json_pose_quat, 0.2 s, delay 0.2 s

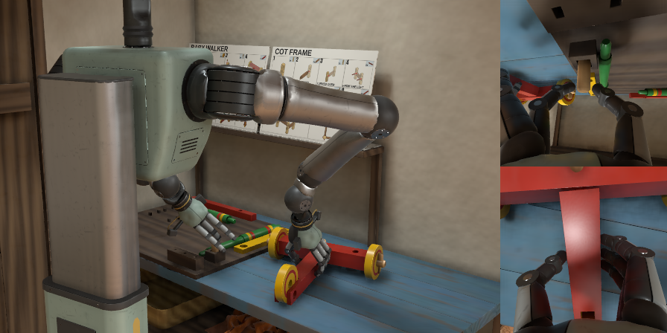R 508 -205 50, 37 4 -93, 7 -100 -1, 49, tips 0 -34 145, 23 32 147, 0 32 147, -23 32 147. L 461 93 95, 58 -28 -77, 45 89 1, 25, tips 0 22 145, 23 -103 129, 0 -20 146, -23 -103 129. Base. Camera -1014 -947 731, 83 51 -23, 53 -85 0
{"right": {"position": [0.508, -0.205, 0.050], "rotation": [0.013, -0.981, -0.031, -0.191], "gripper": 0.049, "thumb": [0.000, -0.034, 0.145], "index": [0.023, 0.032, 0.147], "middle": [0.000, 0.032, 0.147], "ring": [-0.023, 0.032, 0.147]}, "left": {"position": [0.461, 0.093, 0.095], "rotation": [0.333, 0.220, 0.914, -0.073], "gripper": 0.025, "thumb": [0.000, 0.022, 0.145], "index": [0.023, -0.103, 0.129], "middle": [0.000, -0.020, 0.146], "ring": [-0.023, -0.103, 0.129]}, "base": [0.000, 0.000, 0.000]}

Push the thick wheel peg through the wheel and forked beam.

{"right": {"gripper": 0.030, "thumb": [0.000, -0.024, 0.142], "index": [0.023, 0.026, 0.145], "middle": [0.000, 0.026, 0.145], "ring": [-0.023, 0.026, 0.145]}, "left": {"gripper": 0.015, "thumb": [0.000, 0.017, 0.145], "index": [0.023, -0.102, 0.128], "middle": [0.000, -0.015, 0.146], "ring": [-0.023, -0.102, 0.128]}}
